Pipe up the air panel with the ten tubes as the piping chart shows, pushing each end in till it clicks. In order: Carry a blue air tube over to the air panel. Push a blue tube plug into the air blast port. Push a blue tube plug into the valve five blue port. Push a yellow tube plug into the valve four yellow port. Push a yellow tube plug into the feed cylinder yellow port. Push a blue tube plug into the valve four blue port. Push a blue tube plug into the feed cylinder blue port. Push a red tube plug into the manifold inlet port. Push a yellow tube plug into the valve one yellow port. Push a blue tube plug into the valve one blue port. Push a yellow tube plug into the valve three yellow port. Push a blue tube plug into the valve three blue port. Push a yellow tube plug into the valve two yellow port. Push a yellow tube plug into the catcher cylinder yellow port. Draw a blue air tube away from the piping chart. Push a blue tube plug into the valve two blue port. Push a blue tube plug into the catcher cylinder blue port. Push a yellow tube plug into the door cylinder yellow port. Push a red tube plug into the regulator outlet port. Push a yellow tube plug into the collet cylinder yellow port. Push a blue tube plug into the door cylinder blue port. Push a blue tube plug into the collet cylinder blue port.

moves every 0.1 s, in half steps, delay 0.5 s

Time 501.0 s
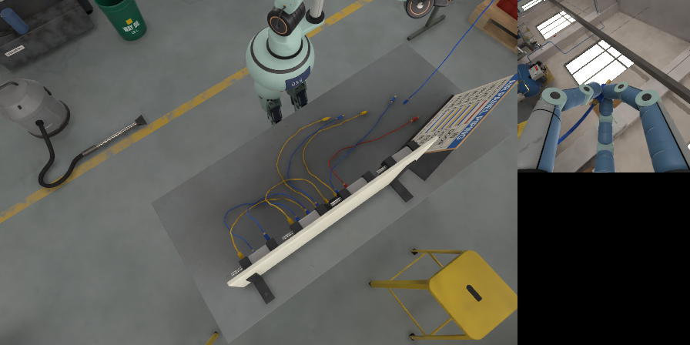C568 R655646446590456501479455413007t500488646i506504644m489510647e531646491

R404482485499500503500t500504498i499499499m505496497
R398488481499502504500t500506498i498499499m506495497
R396496475t500507497i497498498m507495496
R396502471501502504500t500507496i496498498m508494496
R401512465500502506500t500508495i496497497m508493495
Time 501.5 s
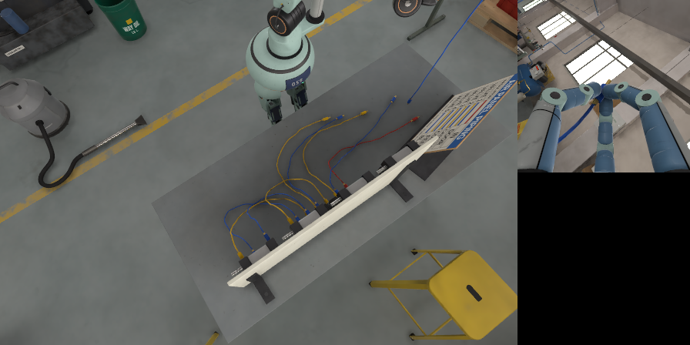C568 R644643444590457501479455413007t500488646i506504644m489510647e525644494

R404518462500504506500m509492495
R404526457500504506500t500504499i496498498m507491495
R408532454500504506500t500503499
R410538449501506508500t500498503i504503504m497498502
R414542448501508510500t500498501i502502502m500499501
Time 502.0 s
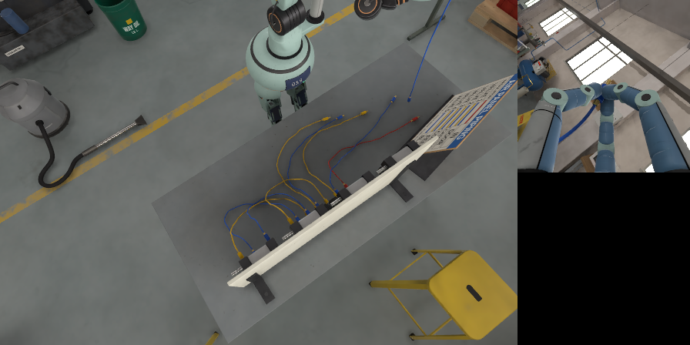C568 R616642438592460500480454413004t500490645i505503643m491511646e511641504

R417544446501510510500t500499502i503502503m498501502
R425546450501510510500t500502499i498499499m503499499
R455528469501506508500t500501500i500501500m501500500
R485510488i501501500m499500500
R502502499500502500500t500499501m498501501
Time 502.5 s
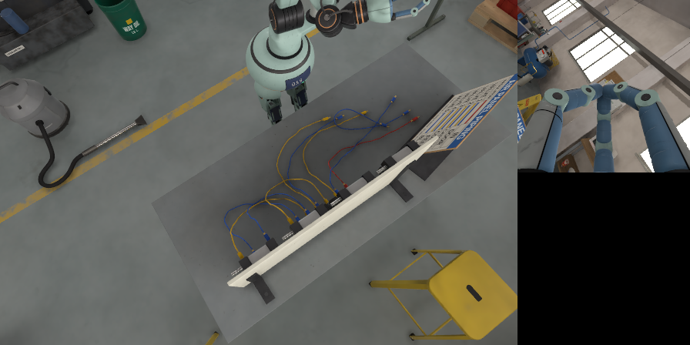C568 R591650426594467495479453415002t500490646i507504645m492505645e510641508

hold
Ri500500501
hold
hold
R504520501500504506500t500491500i508505500m492505500
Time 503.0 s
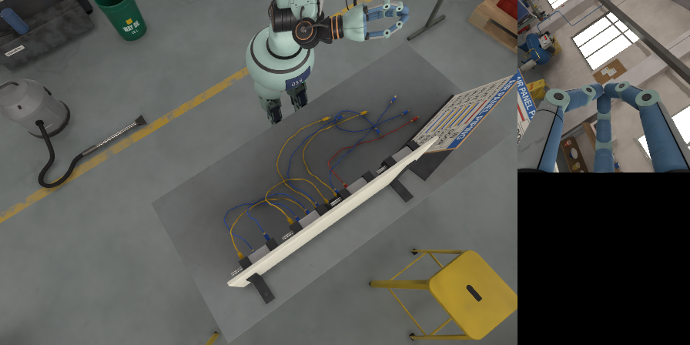C568 R578657418596473490477452415003t500490646i508505646m492505646e511641504

R508542499503508514500t500488500i511506500m489506500
R514564497503510520500
R516580497504514524500
R520592495506516528500t500498500
R521596499507518532500
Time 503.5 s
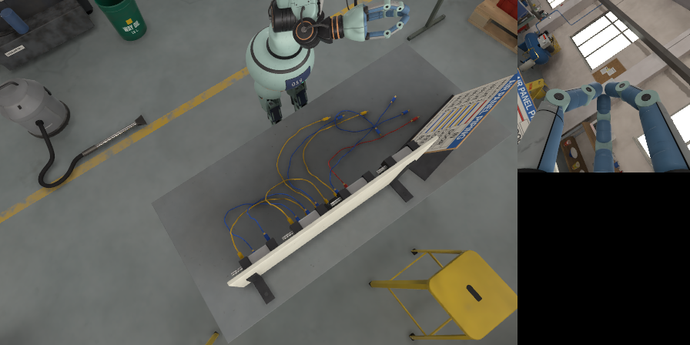C568 R579658418596473489476452416005t500489647i509505647m491505647e511641504

R521596499508518533500
R520596502509520533500
R520594502511520530500
R520594503511520530500
R519590506513520530500
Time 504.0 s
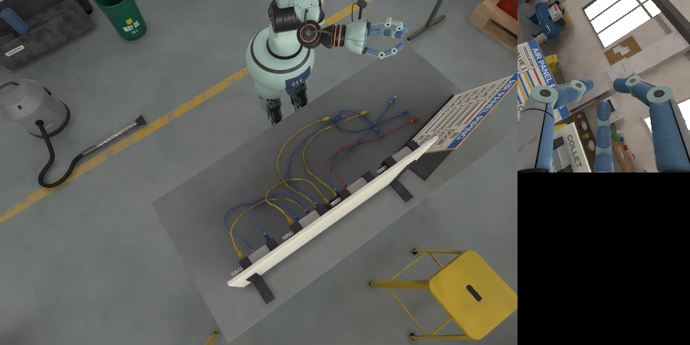C568 R583679417597494476476450417029t500478647i519511647m480511647e511641506

R518590509513520530500
R519588510514520527500
R520588510516522526500
R519588510516522526500
R517592511516522526500
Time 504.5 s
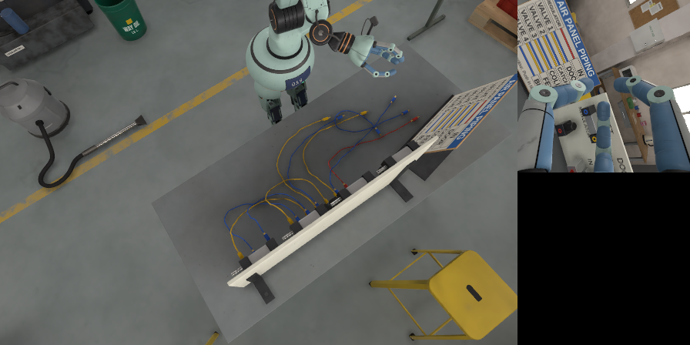C568 R588706417589523460475451416029t500477647i520511647m480511647e510641508

R517594511517522524500
R517598511516524522500
R516600509516524520500
R514602510517524517500
R512602509516522516500
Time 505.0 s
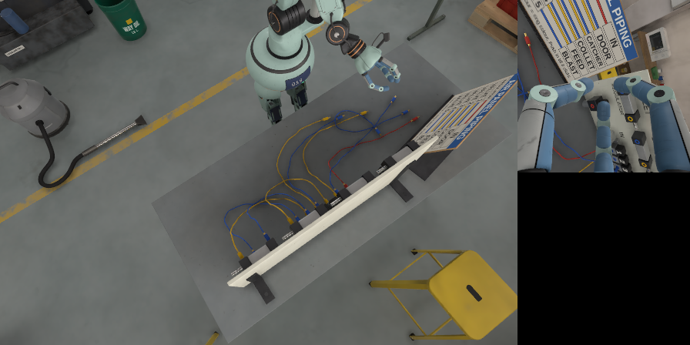C568 R593731419571549449469457415029t500477647i520511647m480511647e512641503

R510602505513520512500
R510604503512520511500
R509600501509520507500
R506596500506518506500
R504588501506514504500
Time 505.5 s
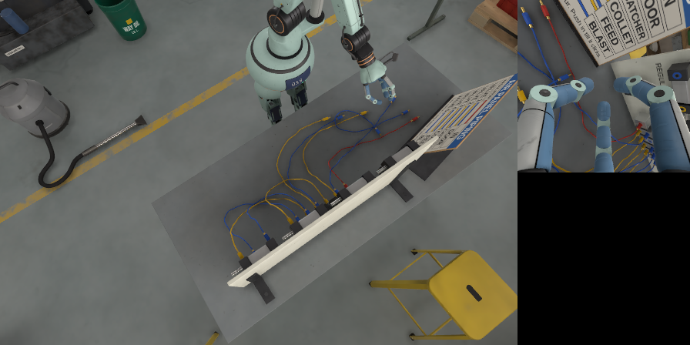C568 R597759422549569446459464416029t500477647i520511647m480511647e526645490

R504570499505510502500
R502548499504508501500
R503526501
R501508502
hold
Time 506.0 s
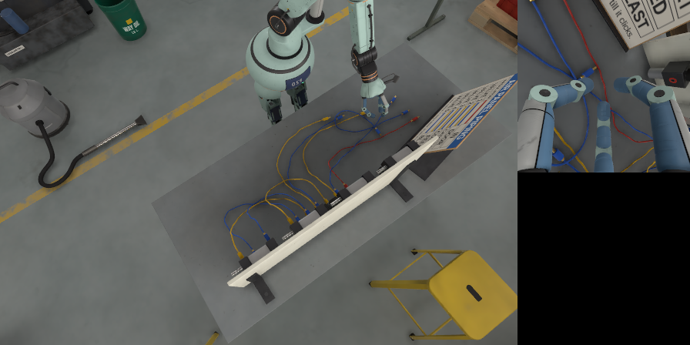C568 R599786423534577446448468421029t500477647i520511647m480511647e548657477

hold
R506504487t500501500i499499500m501500500
R513512476498502501500t500504499i494497498m505497498
R519524470497504499500t500503500i498499500m503499500
R519532470495506498500t500503499i495498498m504498499
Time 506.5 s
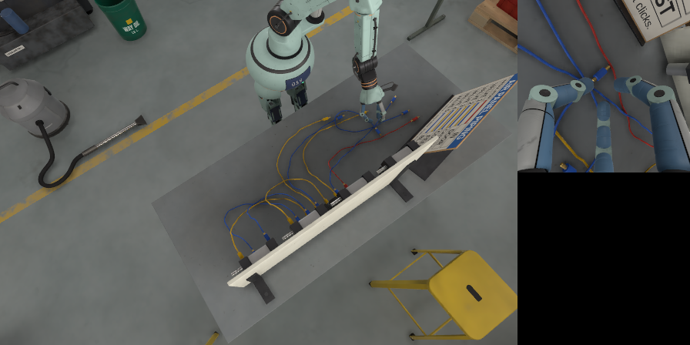C568 R599796423531579447444470423029t500477647i520511647m480511647e556665472

R515538476495506498500t500499500i501500500m499501500
R511538483t500500501m499500500
R506532492t500499501i502501501
R501526497t500505500i496498501m504498501
R502514499t500506500i492496501m508495501
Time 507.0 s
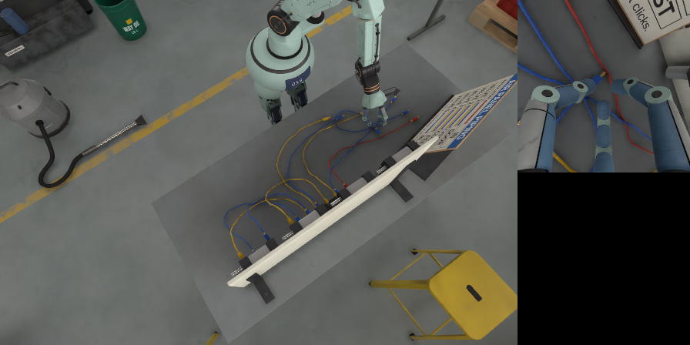C568 R602799417530578445442469425023t500480646i517509646m483510646e559668469

R499508498i496498500m506497500
R499506498i495497500m502498500
R499508498t500501499i497498497m503497497
Rt500504498i493496496m507494495
Rt500506497i491495494m510491493
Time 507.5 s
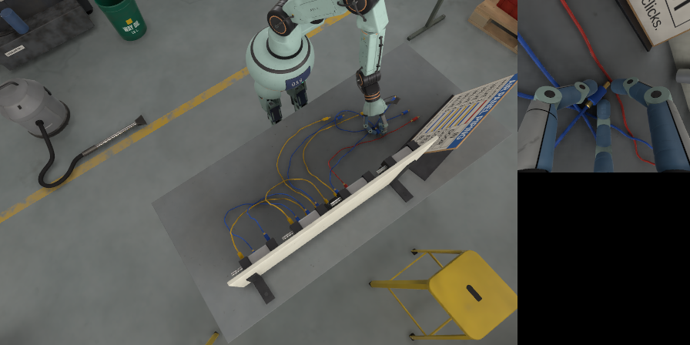C568 R604807414529577443440468426018t500484646i515509647m485509646e565676464

Ri493496496
Ri495498497
Ri496498498m509491494
hold
hold
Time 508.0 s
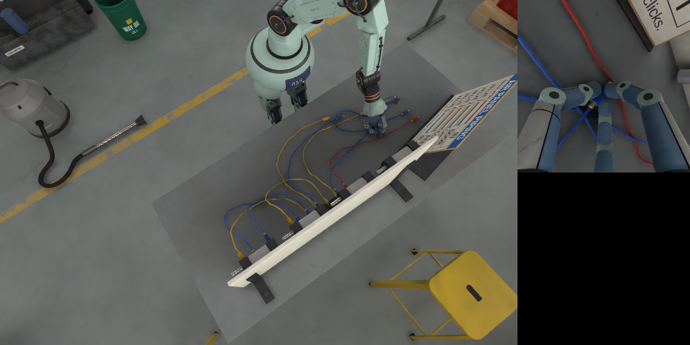C568 R604808414530577443440468426008t500488645i508504645m489509646e565677464

R497500499
R497494499
R499488498i496499498m508490494
R500484500t500503498i500501500m505492496
R501482502500492500500
R499478504500484500500t500504498
R500472511500476500500
R500470519500468500500
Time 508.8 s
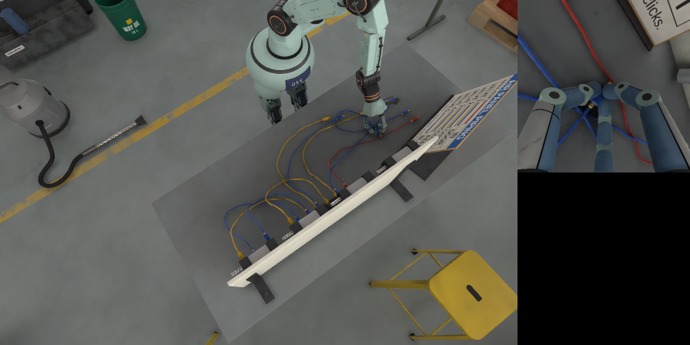C568 R604807414529577443440468426007t500487645i506503644m489508646e565677464

R500472530502464499500
R501478538502464499500t500506497m506492496
R503486544502462499500t500507497i499499499m507491495
R502492548502460499500t500508497i498498499m508491495
R502502548502460499500m508491494
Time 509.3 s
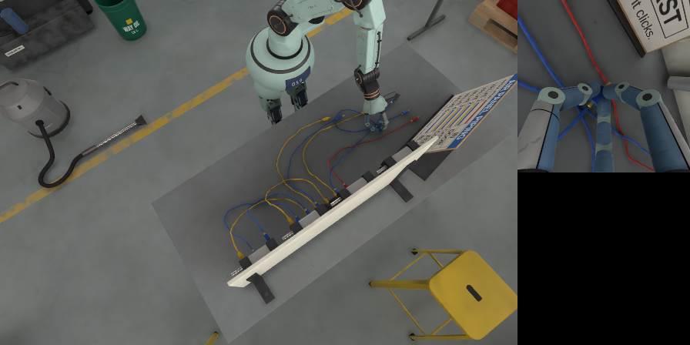C568 R604802415535577446449468420007t500486646i506504644m488507646e560672465

R502510548500462500500
R503518544500462500500t500508496i499499499
R501524540502462499500t500506496i501500500m507492495
R502530529502464499500t500507496i500499500m508491495
R500532519501468497500t500508496m508490494
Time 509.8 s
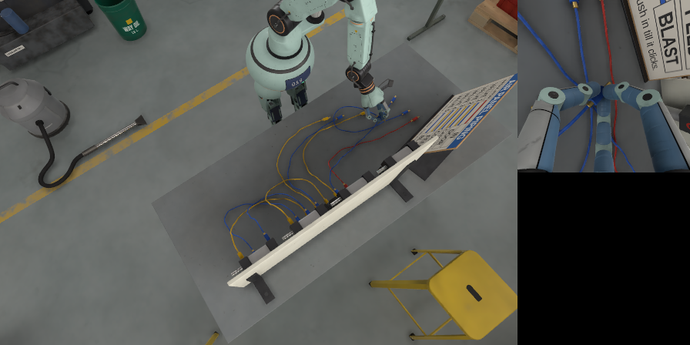C568 R605796426551577462479468408007t500487646i506504643m488507646e553666466

R500530511502476499500t500507497i501500501m507491495
R499522504502482499500t500505498i503501502m505493496
R500512500500490500500
R500504500500496500500t499506497
Rt500504498i498500498m505495497
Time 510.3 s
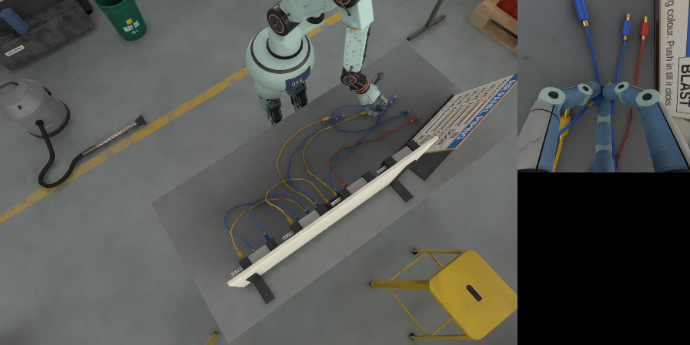C568 R606802437561577481512467406007t500487645i506504644m488507646e554669462

Rt500503499i499500499m503496498
hold
Rt500502499m503497499
Rt500501499m501499499
Rt500499500i501501500m499500500
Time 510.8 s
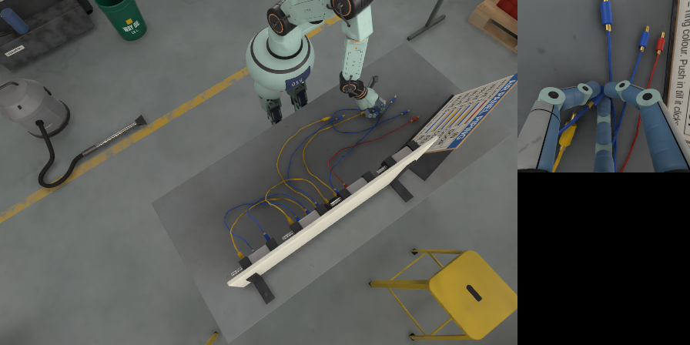C568 R606806439564577491525468409009t500486646i509504645m488507646e555674457

Rt500497500i503502500m497501500
Rt500496500i504502500m497502500
hold
Ri505503501
Ri505503502m499501500
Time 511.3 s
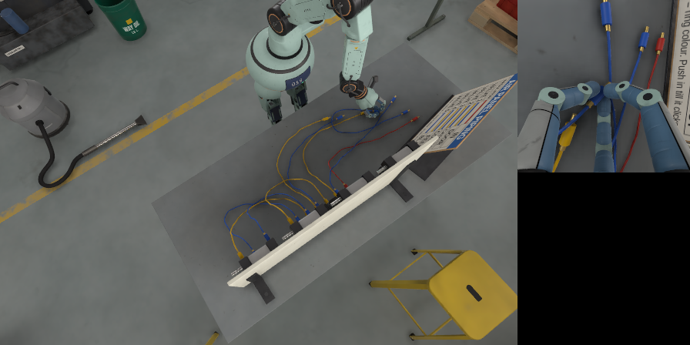C568 R606806439564577491525468409009t500486646i508504644m488508646e554674457

R500498500t500496501i507504502m496502500
R504482499500498500500i506504501
R509466497499494498500i504503501
R516462492500486494500
R524466489500476489500
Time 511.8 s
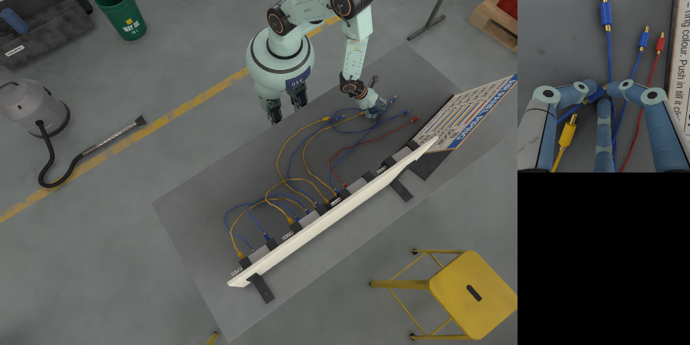C568 R606806439564577491525468409017t500482646i512507644m484510646e555674457

R527474486500472487500i501500500
R529482486502470487500
R531488485502468489500
R532494482502468489500
R532498482504468488500
